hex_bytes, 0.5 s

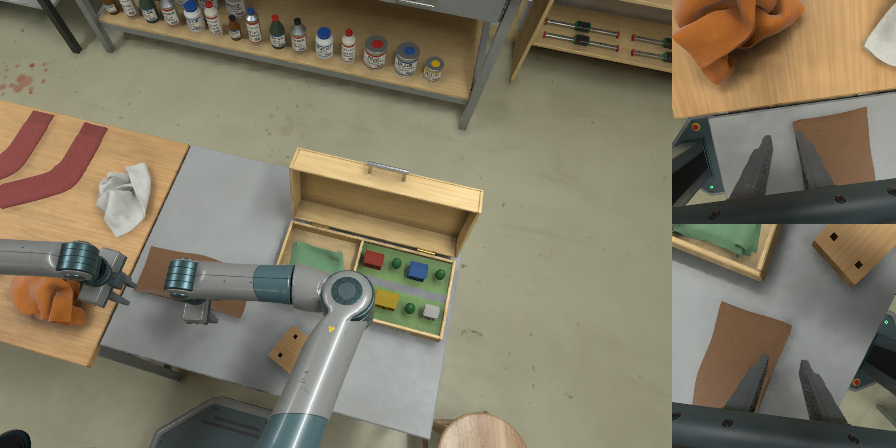R -306 1187 285, 0 100 0, -4 0 -100, 47. L -541 1203 330, 0 100 0, 25 0 97, 35. Base. Camera 1265, 0 92 40, 100 0 0

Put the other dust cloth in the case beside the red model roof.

70E6DF8567F28043D990397C7C86907F37F57FAB43800800800
